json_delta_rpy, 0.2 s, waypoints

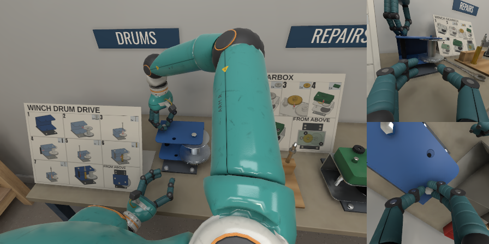R 563 -140 143, -1 0 -100, -55 84 0, 6, tips 0 -14 145, 12 6 146, -12 13 147. L 378 -125 74, 79 -61 0, -61 -79 0, 38, tips 0 28 145, 12 -27 147, -12 -27 146. Base. Camera -11 -182 648, 75 -4 -66, -10 -99 -6

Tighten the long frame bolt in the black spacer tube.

{"right": {"position": {"x": 0.8, "y": 1.9, "z": 0.0}, "rotation": {"roll": 0.0, "pitch": 0.0, "yaw": -27.0}, "grip": 0.00, "thumb": {"thumb_x": 0.0, "thumb_y": 10.6, "thumb_z": -3.8}, "index": {"index_x": 0.0, "index_y": -4.4, "index_z": -2.0}, "middle": {"middle_x": 0.0, "middle_y": -9.5, "middle_z": -3.5}}, "left": {"position": {"x": 0.3, "y": 0.4, "z": 0.1}, "thumb": {"thumb_x": 0.0, "thumb_y": 0.1, "thumb_z": 0.0}, "index": {"index_x": 0.0, "index_y": -0.4, "index_z": 0.4}, "middle": {"middle_x": 0.0, "middle_y": -0.3, "middle_z": 0.1}}}
